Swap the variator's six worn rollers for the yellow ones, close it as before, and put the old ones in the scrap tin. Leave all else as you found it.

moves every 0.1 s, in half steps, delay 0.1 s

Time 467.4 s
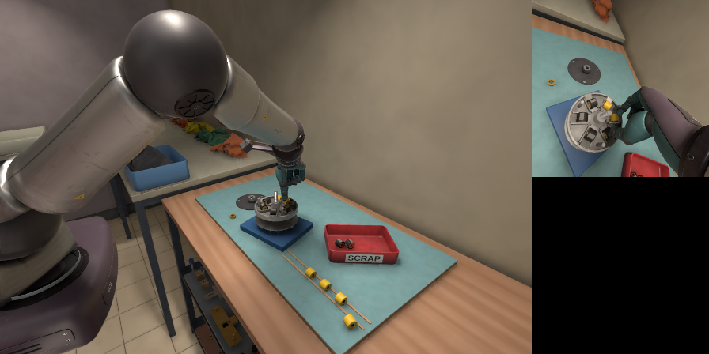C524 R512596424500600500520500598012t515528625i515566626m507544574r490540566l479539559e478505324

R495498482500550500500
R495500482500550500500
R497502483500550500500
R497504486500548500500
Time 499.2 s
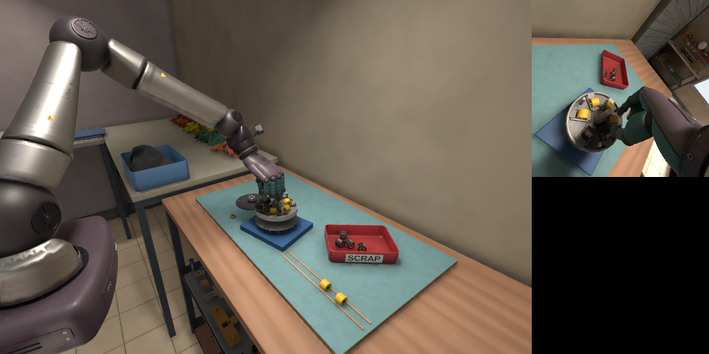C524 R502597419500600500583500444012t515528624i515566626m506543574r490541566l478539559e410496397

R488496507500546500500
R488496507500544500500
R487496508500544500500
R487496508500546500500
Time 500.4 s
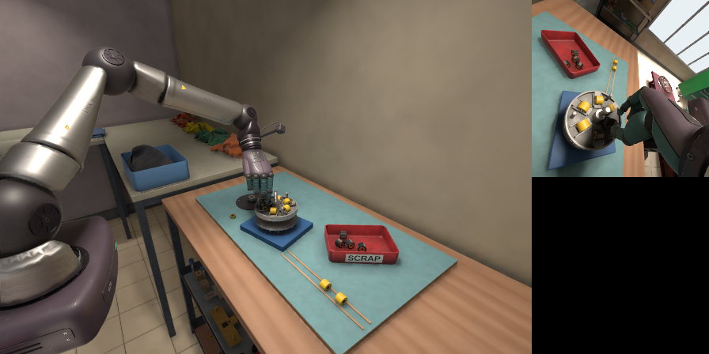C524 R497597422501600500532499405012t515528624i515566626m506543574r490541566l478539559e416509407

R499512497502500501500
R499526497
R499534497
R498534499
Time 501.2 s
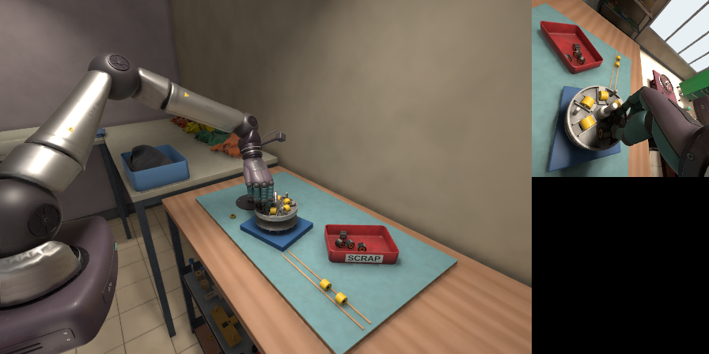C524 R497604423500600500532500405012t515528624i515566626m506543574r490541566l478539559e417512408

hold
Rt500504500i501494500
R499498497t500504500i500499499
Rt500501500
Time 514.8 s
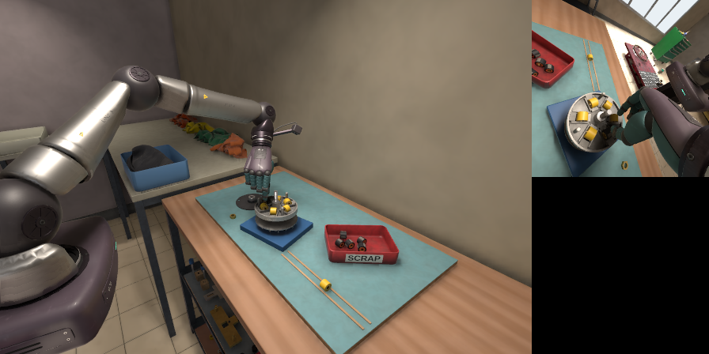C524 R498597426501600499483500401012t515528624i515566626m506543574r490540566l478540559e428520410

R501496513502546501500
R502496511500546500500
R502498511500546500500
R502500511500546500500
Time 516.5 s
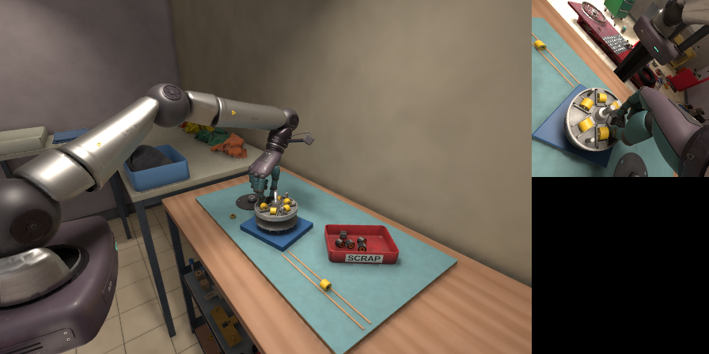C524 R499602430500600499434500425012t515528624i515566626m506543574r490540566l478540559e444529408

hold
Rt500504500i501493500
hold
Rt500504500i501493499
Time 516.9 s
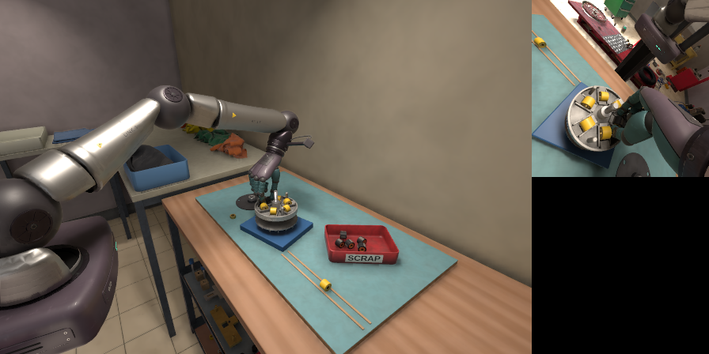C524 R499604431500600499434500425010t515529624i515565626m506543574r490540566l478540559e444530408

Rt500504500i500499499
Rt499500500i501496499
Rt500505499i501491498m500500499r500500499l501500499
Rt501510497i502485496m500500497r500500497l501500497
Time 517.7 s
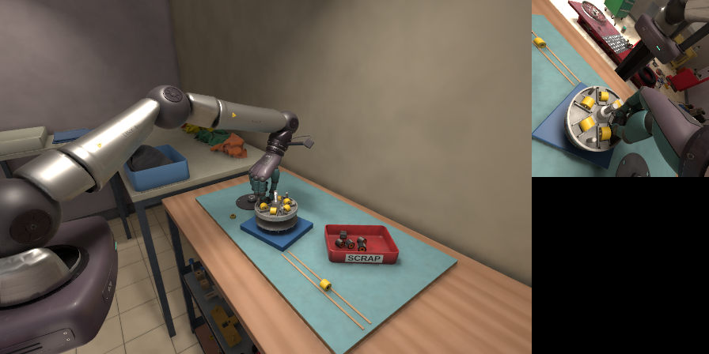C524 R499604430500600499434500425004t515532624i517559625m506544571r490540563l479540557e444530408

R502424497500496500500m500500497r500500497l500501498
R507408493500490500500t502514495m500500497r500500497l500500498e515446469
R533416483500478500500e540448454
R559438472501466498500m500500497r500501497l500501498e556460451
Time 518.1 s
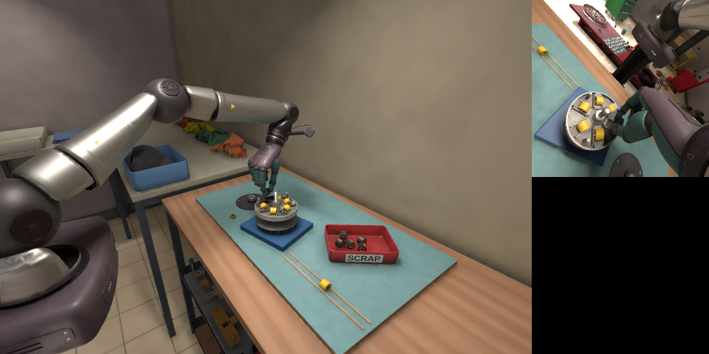C524 R500594430500600499435499424004t515532624i516559626m507544568r490540560l479540554e444525406

R582466466501456498500
R593488460500452500500m500500497l500501498
R596504460500450500500
R597514458500450500500m500501498r500501499l500501499
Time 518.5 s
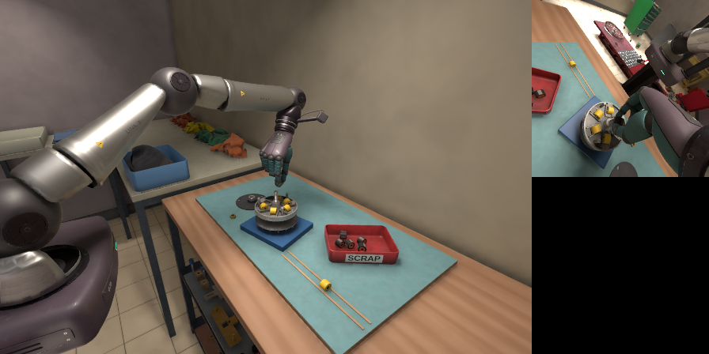C524 R511587426500600500453500412004t515532624i516559626m507544565r490541557l478541552e452521400

R597518458500450500500
R594522459500450500500
R594524459501450498500r500502499
R594528459501450498500
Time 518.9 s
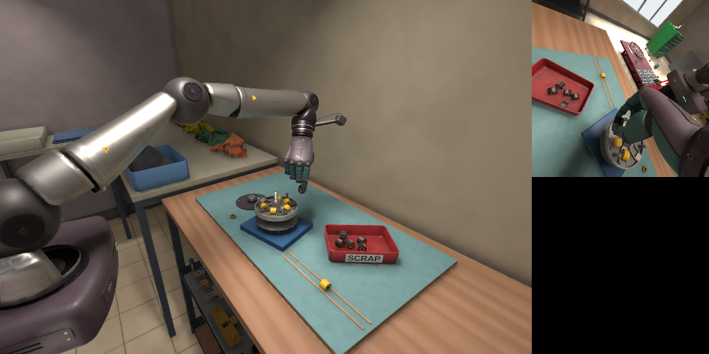C524 R527589419499600500480500402005t515532624i516559626m507545563r490542556l478542551e458526397

R594528459499450497500
R594532459499450497500
R593534460499450497500
R591536459500450500500
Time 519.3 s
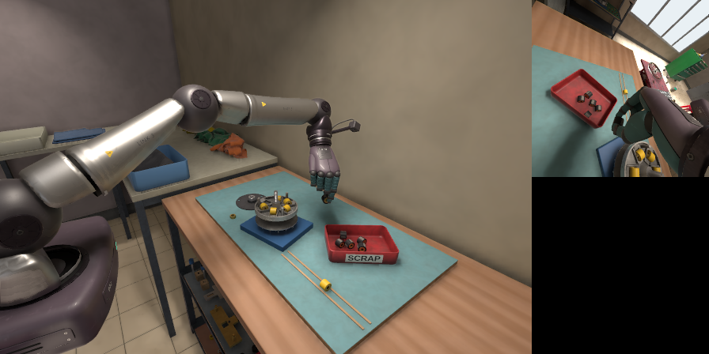C524 R543594413500600500508500400005t515532624i516559626m507545563r490543556l478542551e463529395

R590538461500450500500
R590540461501450498500
R588546464501450498500
R582550466501450498500
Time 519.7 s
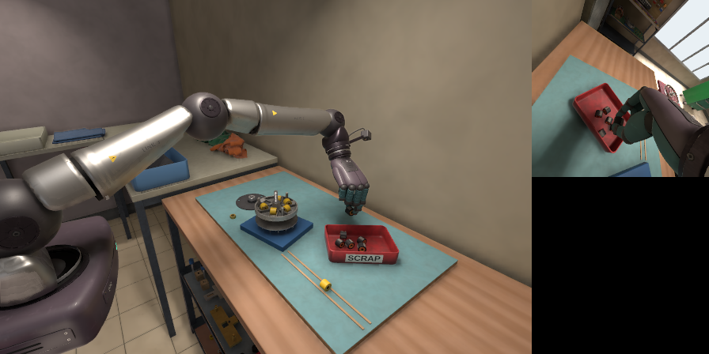C524 R558601407499600500536500407005t515532624i516559626m507545563r490543556l478542551e468533391

R566550472501456498500
R546546477501466498500
R525532488501478498500
hold
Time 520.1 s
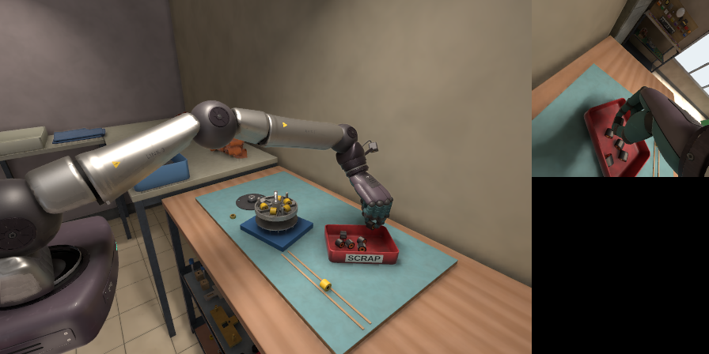C524 R570609402499600500558500419005t515532624i516559626m507545563r490543556l478542551e473537388

hold
hold
Rt503515496
hold
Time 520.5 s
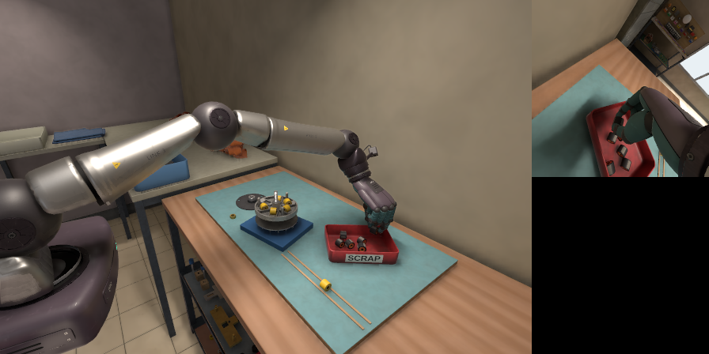C524 R572611401500600500562500422005t515532624i516559626m507545563r490543556l478542551e473537388

R499508497
R499528497
R498546496
R498554496
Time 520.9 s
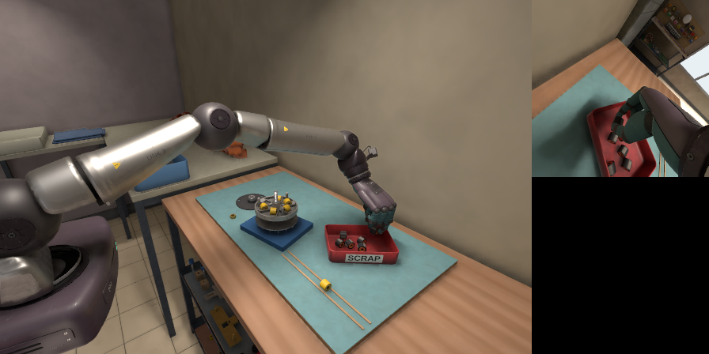C524 R572613402500600500562500422005t516532624i516559626m507545563r490543556l478542551e473538388

R498546496t501507498i501492498
Rt499500500i500499500
R498512499t500498500i500502500
Rt500496500i500504500
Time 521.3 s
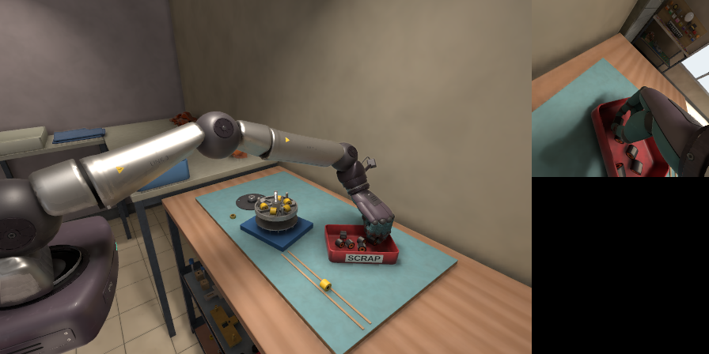C524 R572621401500600500562500422006t516532624i515560626m507545563r490543556l478542551e474542388

Rt500495500i499507499m500500502r500499502l500499501
Rm500497504r500496504l501498505
Rt499499500i499503499m500500505r500499505l500498503
Rm500498506r500499503l501498505
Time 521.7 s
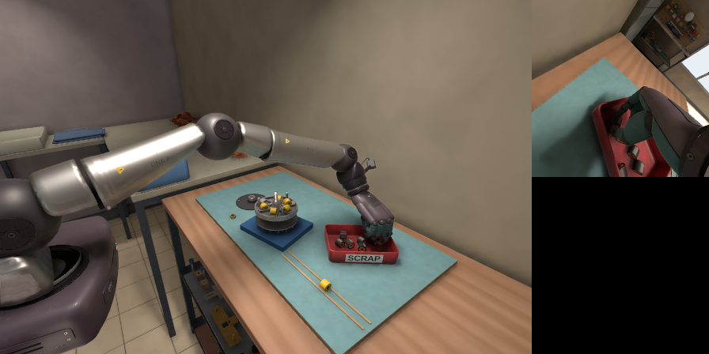C524 R572621402500600500562500422013t516527625i515566625m507544565r490542557l478541552e474543388

R498488496i500499500m499500507r499501504l500499504
R498468496l501499504
R487450487500504500500m500501504r500501503l500500502
R466442468500508500500r500500502l501500502
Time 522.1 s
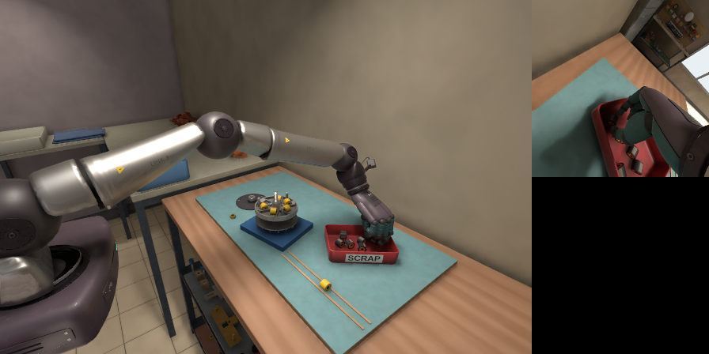C524 R572620401500600500562500422012t515527624i515567625m506543572r490541563l478539558e474541388

R441446444500512500500e455394506
R419458423500516500500r500499501e443384506
R404472413500518500500r500499501
R398484407500518500500
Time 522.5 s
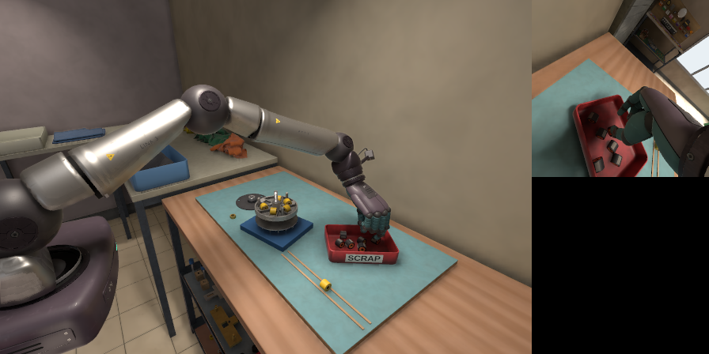C524 R564611395500600500558500418013t515527624i515566625m507543574r490541565l479539560e467526389

R398494404500518500500r500499501
R396502403499518502500
R399510405499518502500
R403520410499518502500
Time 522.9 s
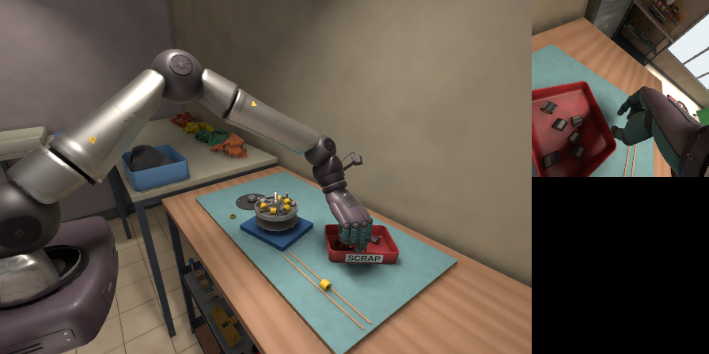C524 R548609380501600500549500413013t515527624i515566625m507543574r490540566l479539560e457511390

R421528424500516500500
R442534446500514500500
R466530468
R482520483
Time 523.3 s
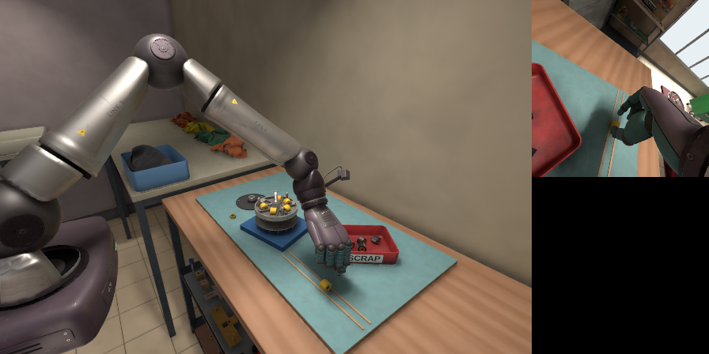C524 R534613367501600500541500409013t515527624i515566625m507543574r490540566l479539560e451506390

hold
hold
hold
hold
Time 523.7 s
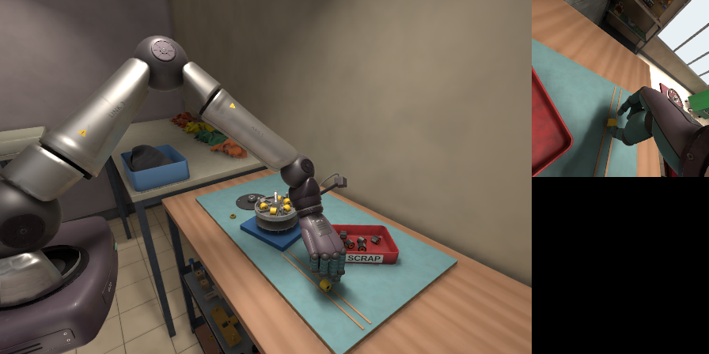C524 R532616365501600500539500408013t515527624i515566625m507543574r490540566l479539560e451507391

R500504500502488501500
R500510500502478501500
R500518500500474500500
R498522499500476500500
R498526499500484500500
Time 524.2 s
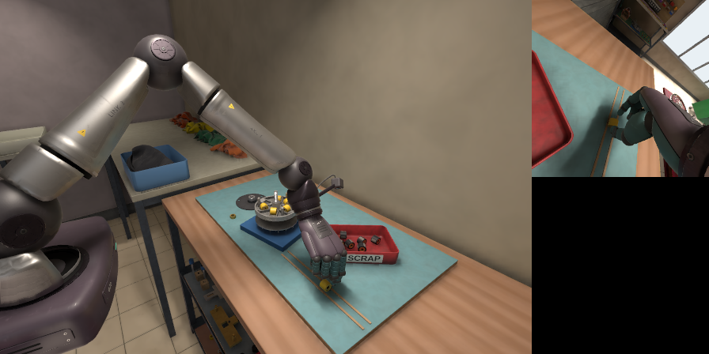C524 R532618365500600500547500412013t515527624i515566625m507543574r490540566l479539560e451506390

R499524497
R501518496500496500500
hold
hold
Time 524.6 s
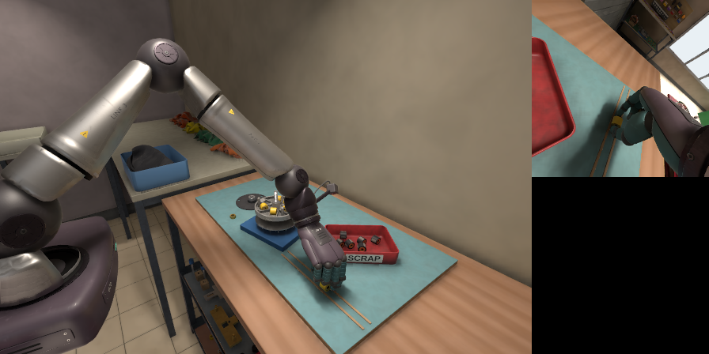C524 R532622366500600500553500415013t515527624i515566625m507543574r490540566l479539560e452508391

Rt500505500i500495500
hold
Rt500505500i501495500
Rt500505500i501495500
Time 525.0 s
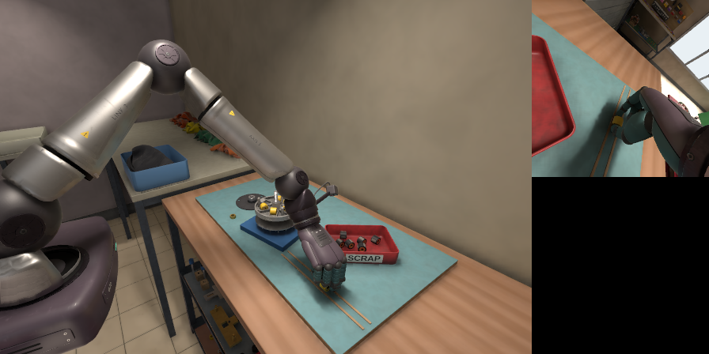C524 R532622365500600500554500416008t515531625i515563626m507543574r490540566l479539560e452508391

Rt500501500i500498500
Rt501505498i501494498r500500499l500500499
Rt501511496i501489496m500500497r500500497l500500497
Rt501515495i502486495
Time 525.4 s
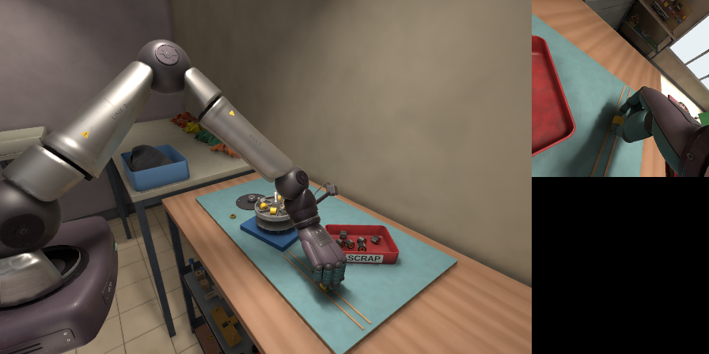C524 R532622365500600500554500416006t515532625i516561626m507543574r490540566l479539560e452508391

R498496499m500500497r500500497
R496480502500504500500m500500497r500500497l501501497
R495460508500510500500m500500497
R483442530500522500500t502514496m500500497r500500497
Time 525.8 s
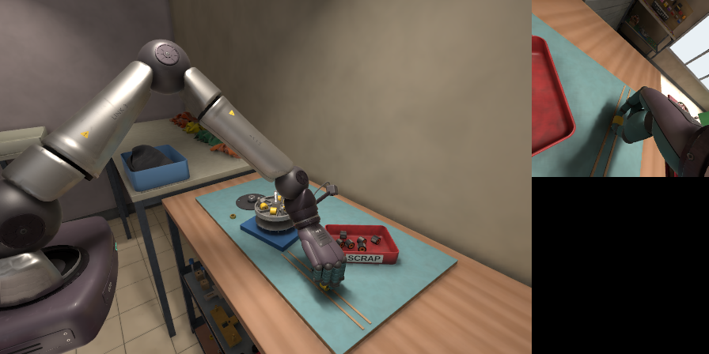C524 R532621366500600500553500415004t515533624i516560625m507544571r490540562l479539557e452508391

R473432552500532500500m500500497r500501497l500500498
R462430573500542500500
R456432581500546500500m500500497r500501497l500500498
R453434586500548500500
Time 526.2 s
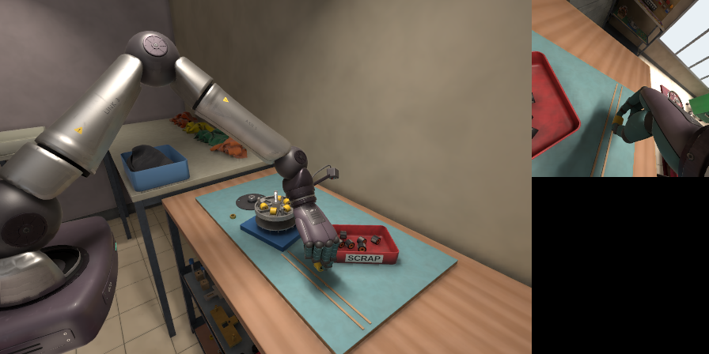C524 R529612373500600500539500408004t515533624i516560625m507544567r490541559l479540554e446504392

R451438590500548500500m500500497r500501498l500501498
R451442592502548501500
R450444594502548501500
R450446594502548501500m500501499r499502499l500501499
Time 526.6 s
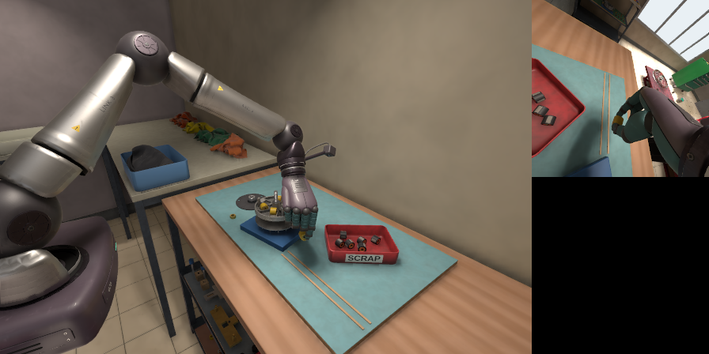C524 R521601387501600500513500401004t515533624i516560625m507544564r490541556l478541552e441504395

R447450595500548500500
R447454595499548502500
R448456597501548503500
R448460597502548501500
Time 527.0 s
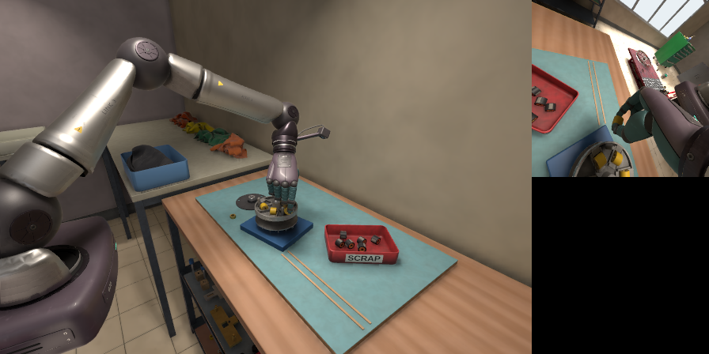C524 R513593403501600500486500401004t515533624i516560625m507545563r490543556l478542551e439507398

R447466599502548501500
R447476599502546501500
R449492596502546501500
R460522572502544501500
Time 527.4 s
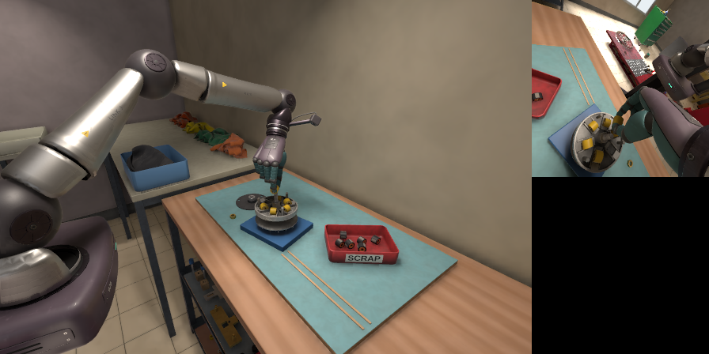C524 R504587420501600500460500408004t515533624i516560625m507545563r490543556l478542551e441513401

R475552546500542500500
R487566520502536501500
R496562507502528501500
R498540499502518501500
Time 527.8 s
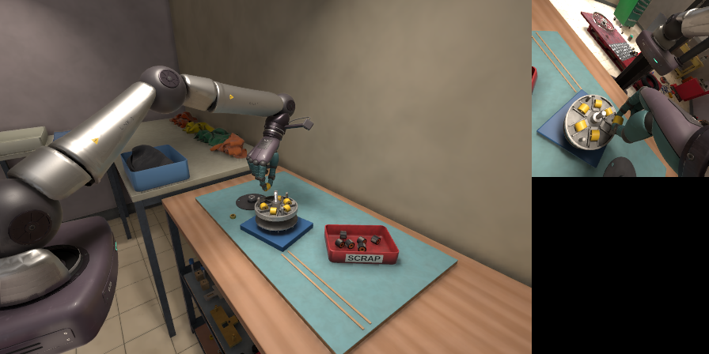C524 R499593430501600499439500420004t515533624i516560625m507545563r490543556l478542551e445521404

R498520499
hold
hold
hold
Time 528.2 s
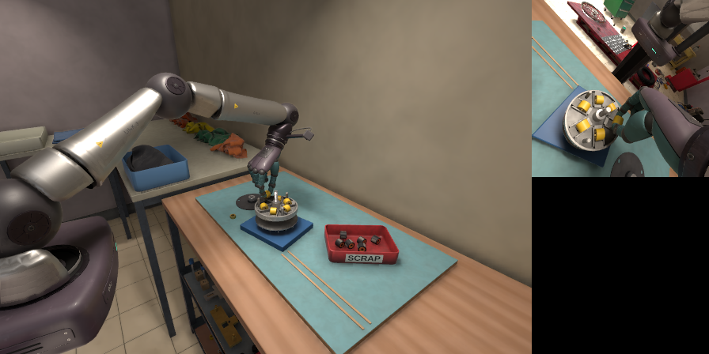C524 R499598431500600500433500425004t515533624i516560625m507545563r490543556l478542551e447523404

R499508497500502500500
R499518497
R499526497
R499528497
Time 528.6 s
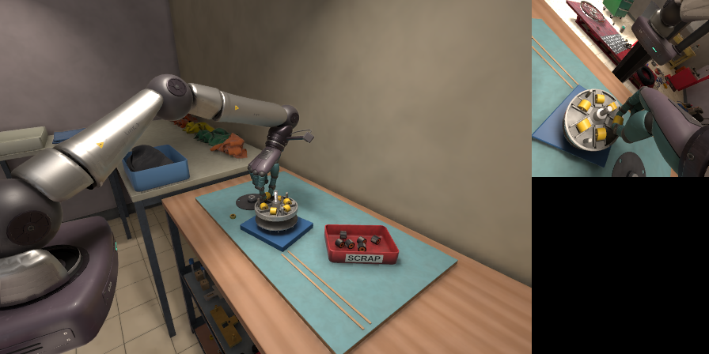C524 R499600431500600500433500426004t515533624i516560625m507545563r490543556l478542551e447524404

R499520497
hold
hold
hold
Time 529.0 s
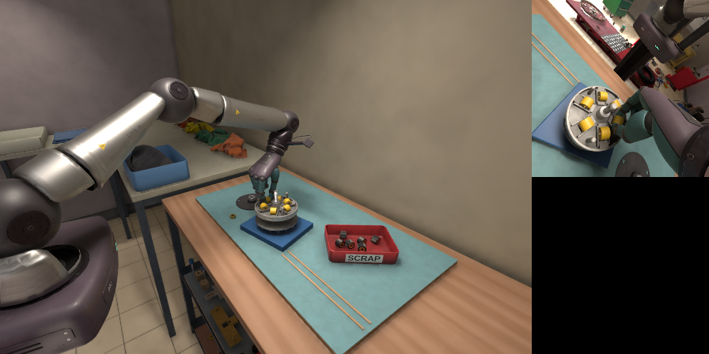C524 R499603431500600500433500426004t515533624i516560625m507545563r490543556l478542551e448526405

Rt501510497i502490497
Rt500503499i500497499
Rt500499500i500501500
Rt500497500i499503500
Rt500496500i500504500
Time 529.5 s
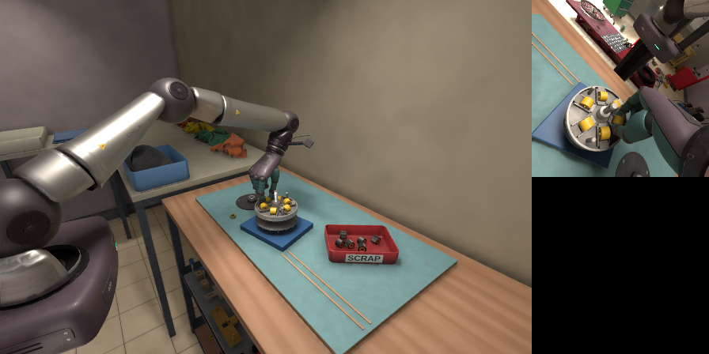C524 R499603431500600500433500426006t515532624i515562625m507545563r490543556l478542551e448526405

hold
Rm500500502r500499502l500499501
Rm500499507r501496504l501497503
Rm499498508r500499505l500499504
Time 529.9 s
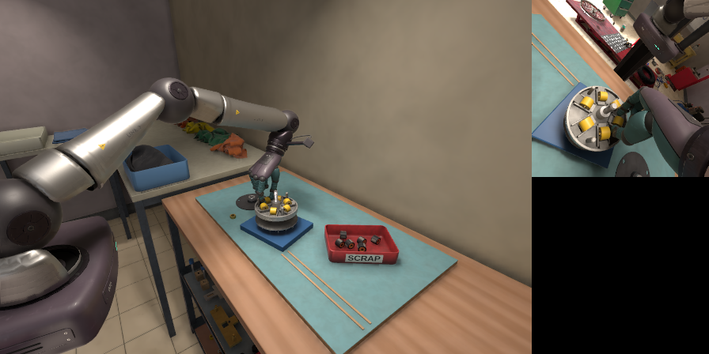C524 R499603431500600500433500426011t515529624i515565625m507545564r490542556l478541551e448526405

R499490497m499500505r500499504l501499503
R499480497m499501503r500500506l501500506
R499470497m500500502
R498468496m500500502r500500504
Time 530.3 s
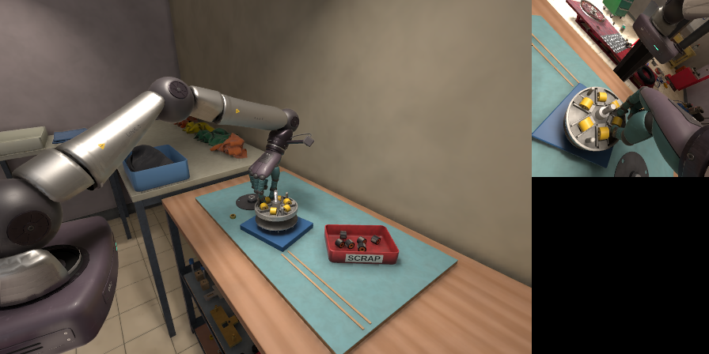C524 R499602431500600500433500426011t515528624i515566625m506544571r490540563l479539557e447525404

R498476496m500500502r500500502
Rm500500502
R499494497m500500502
hold
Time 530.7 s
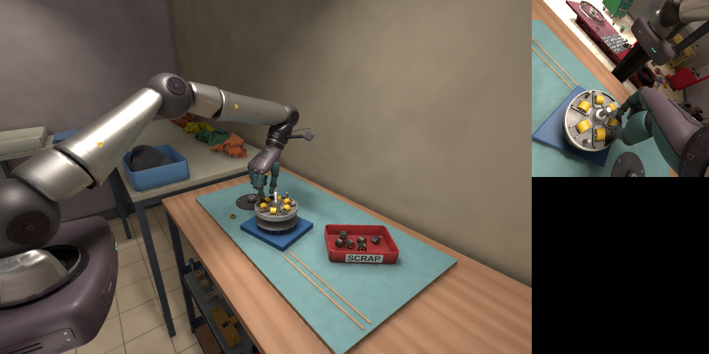C524 R499598431500600500433500426011t515528624i515566625m506544573r490540566l479540559e447523404

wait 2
R496484502500492500500t500497500i499502500
R495474508500482500500t500495500i499505500
R489474521500468500500
R485488533500458500500t500495500i500505500
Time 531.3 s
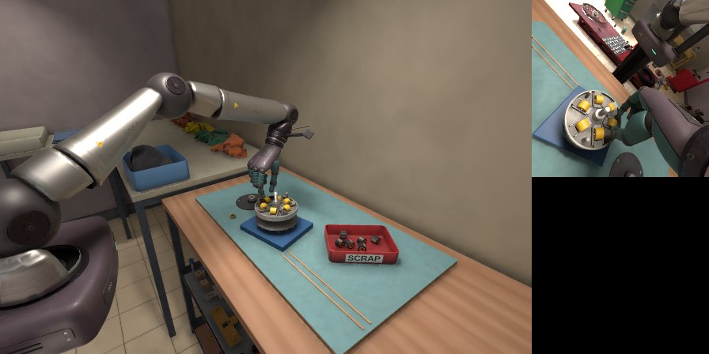C524 R499596431500600500435500424014t515526624i515567626m506544574r490540566l479540559e446523404

R481502543501452498500
R480510545501450498500t500495500i500505500
R480514545500450500500
R480516542500450500500
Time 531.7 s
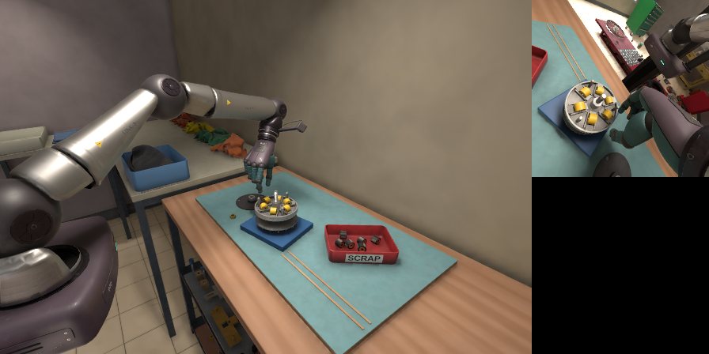C524 R497596438500600500456500410022t515521624i515573626m506544574r490540566l479540559e442524407

R481520540500450500500
R483520541500448500500
R483520541500448500500
R483522541500448500500
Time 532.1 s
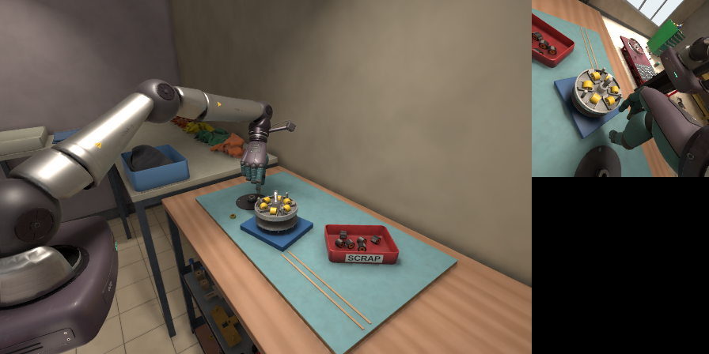C524 R494599445500600500484500401026t515519624i515575626m506544574r490540566l479540559e437527410

R481524540501450498500
R481524540501450498500
R481524540501450498500
R484524540500450500500
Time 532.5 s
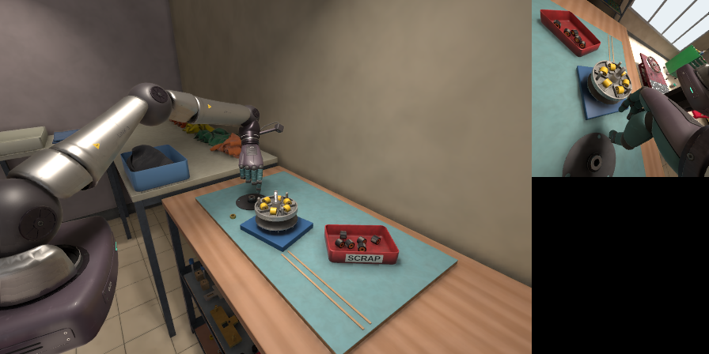C524 R491603452500600500513500401026t515519624i515575626m506544574r490540566l479540559e431529413

R482524538500450500500
R482526538500450500500
R482526538500448500500
R482528538500448500500
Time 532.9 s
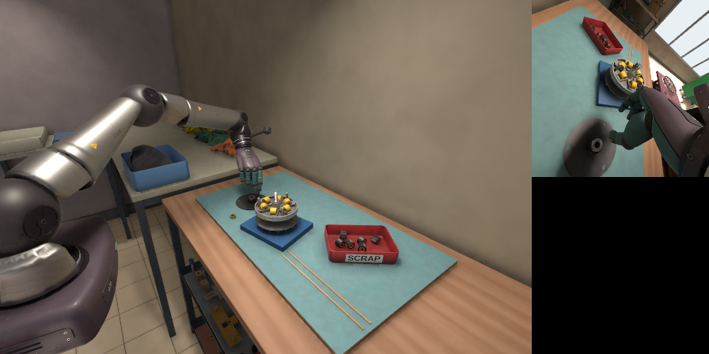C524 R488607459500600500540500409026t515519624i515575626m506544574r490540566l479540559e425529414

R483528537500448500500
R484530535503450499500
R486530529503452499500
R487530523501456498500
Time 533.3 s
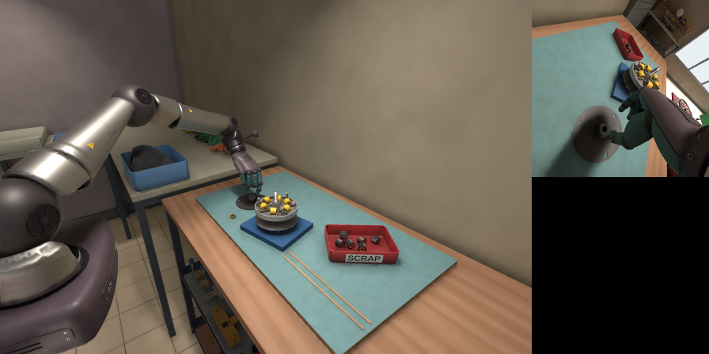C524 R486613465500600500565500424026t515519624i515575626m506544574r490540566l479540559e420529415

R493522514501468498500
hold
hold
hold
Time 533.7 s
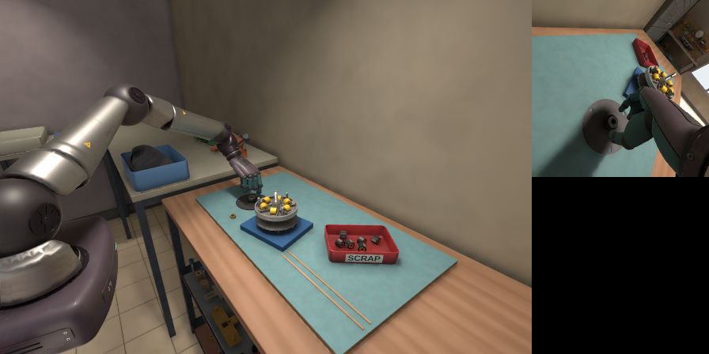C524 R484617469500600500579500439026t515519624i515575626m506544574r490540566l479540559e416529416

R499498497500500500500
hold
R499504497
R499516497
R501526498
R501532498
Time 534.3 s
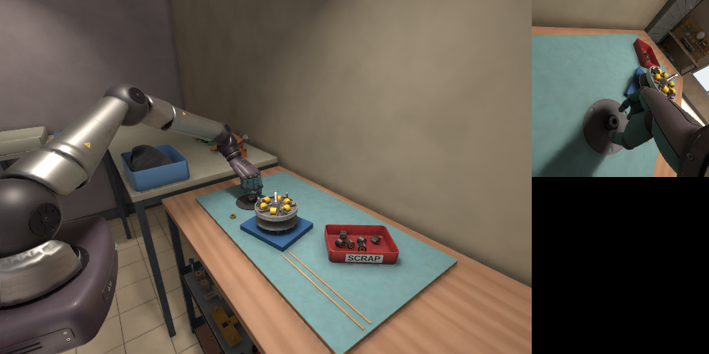C524 R484618469500600500580500440026t515519624i515575626m506544574r490540566l479540559e416529416

R499526497
R499516497
hold
hold
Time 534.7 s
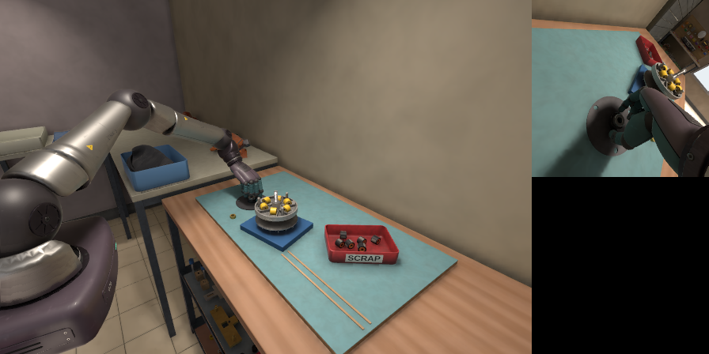C524 R485623469500600500580500439026t515519624i515575626m506544574r490540566l479540559e417532417

Rt500506500i500494500
hold
Ri500494500
Rt500504500i500494500
